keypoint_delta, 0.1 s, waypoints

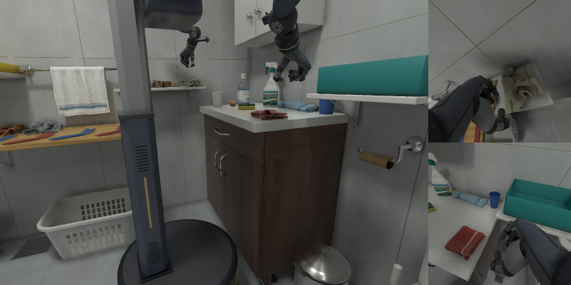R 244 -2 749, -16 87 47, 94 0 33, 16, tips 17 25 107, 17 68 108, 7 44 74, -10 40 66, -22 39 59. L -159 -118 1478, -2 100 3, 60 4 -80, 17, tips 17 -24 106, 17 -70 107, 6 -44 74, -10 -40 66, -22 -39 59. Base. Camera 1000, -1 26 97, 100 3 0

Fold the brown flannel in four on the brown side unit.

R500499502496501495504502498t500500499i500500500m500500499r500501500l500500500 L501500500502501496497501503t500499500i500500500m500500500r500500500l501500499 B500500500
